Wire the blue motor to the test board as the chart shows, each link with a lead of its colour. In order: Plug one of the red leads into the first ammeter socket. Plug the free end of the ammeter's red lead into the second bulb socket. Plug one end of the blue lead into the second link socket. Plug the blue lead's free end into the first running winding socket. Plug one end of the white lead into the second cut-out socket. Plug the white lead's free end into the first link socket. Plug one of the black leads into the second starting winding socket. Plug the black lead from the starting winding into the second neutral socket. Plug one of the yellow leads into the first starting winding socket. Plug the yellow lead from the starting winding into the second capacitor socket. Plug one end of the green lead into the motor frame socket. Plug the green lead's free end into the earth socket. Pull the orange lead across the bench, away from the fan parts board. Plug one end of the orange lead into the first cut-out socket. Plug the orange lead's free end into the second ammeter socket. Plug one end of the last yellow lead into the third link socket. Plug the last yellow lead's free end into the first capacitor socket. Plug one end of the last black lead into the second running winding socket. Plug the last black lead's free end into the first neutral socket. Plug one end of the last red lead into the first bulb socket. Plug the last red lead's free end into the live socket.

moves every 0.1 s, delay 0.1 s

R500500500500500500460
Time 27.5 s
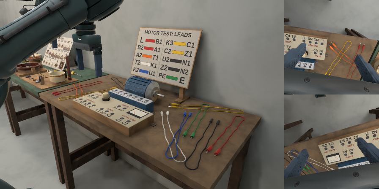C522 R454547423500600500430500571110e480489352 L396532481501600500429500571110e321477473

R495500501501502503460
R488499504503506508460
R476496508505512516460
R464491513507520526460
R458483518507526533460e509513491
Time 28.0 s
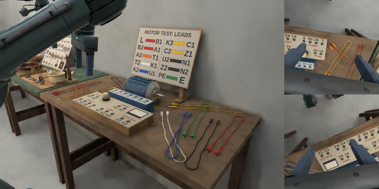C522 R446546425482598506441485580075e481491351 L396532481501600500429500571110e321477473

R459475521506529536460
R464467524504531537460
R472461526502532538467
R482456528500533540500
R492453528498533541500e505509487
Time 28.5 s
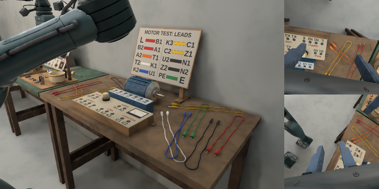C522 R427529437436568537513462592030e486498347 L396532481501600500429500571110e321477473

R503453527496533541500e503505486
R514454527494532541500e503504487
R525458526493531542500e502503487
R534462524492531543500
R542469520491531544500
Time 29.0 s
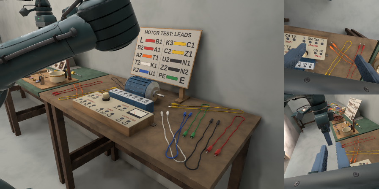C522 R434505452436522574577511563020e488501340 L396532481501600500429500571110e321477473

R548476516490531544500
R554485512489530544500
R558493507489529545500
R559504501489529545500
R559513496488529545500
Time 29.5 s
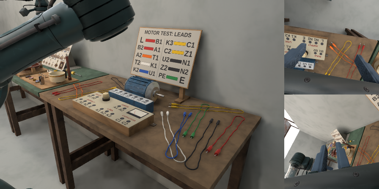C522 R462497459478503597557581510020e486496332 L396532481501600500429500571110e321477473

R555522490487529545500
R551530484487529545500
R539532481489525538500
R526528483491519529500
R517525485492515523500e483478502
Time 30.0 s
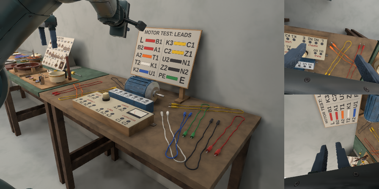C522 R488510452518525595480596478020e477482326 L396532481501600500429500571110e321477473

R515523485492514521500e484481503
R513524483492514521500e490490500
R510527480492515522500e498500495
R507530477491516524500e507509492
R505531475490517525500e515519488
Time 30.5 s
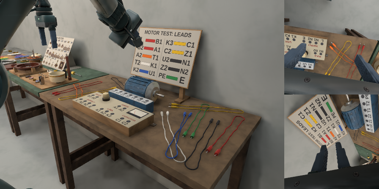C522 R495524442528549583438575477020e471475325 L396532481501600500429500571110e321477473

R499538466487520531500e522531485
R493544456483524536500e523539483
R485542451480524537500e520538485
R479535453481522534500e515533488
R480524464485517525500e508520492
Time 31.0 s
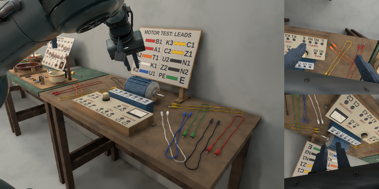C522 R492545421515584552402520496020e481491318 L396532481501600500429500571110e321477473

R486514477489511516500
R493506489
R498502497498501502500
hold
hold
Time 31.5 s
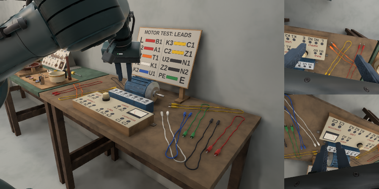C522 R487550412503592539400500509020e483497315 L396532481501600500429500571110e321477473

hold
hold
L500499500499498498500
L500498499498496497500
L500497499497494495500e491499497
L500497499496492493500
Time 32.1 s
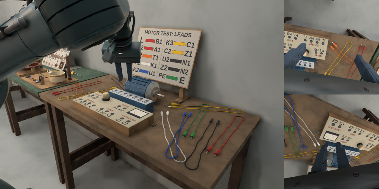C522 R487550412503592539400500509020e483497315 L396531481504600498427504568110e319477473

L500495499494490492500e485500496
L501493499493488490500e483500494
L502491498492486488500e480502494
L503490497490484487500e477505495
L504487498488482485500e476507495
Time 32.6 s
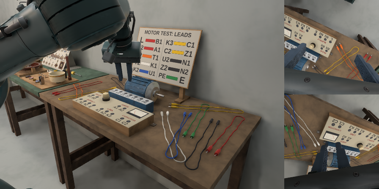C522 R487550412503592539400500509020e484497315 L397527480527595488416530545110e308478470

L505484499486480483500e474509494
L505480500483479482500e472511493
L505477501481479480500e472514494
L506473503478478479500e472517494
L506470504475478479500e473520495
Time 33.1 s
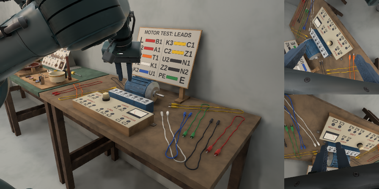C522 R487550412503592539400500509020e484497315 L399517480561576479422563502110e297483467

L505467507472478478500e474523496
L503464510469478477500e475526497
L501463512466480477500e478529499
L499463515463482477500e481532501
L497464518461483477500e485533502
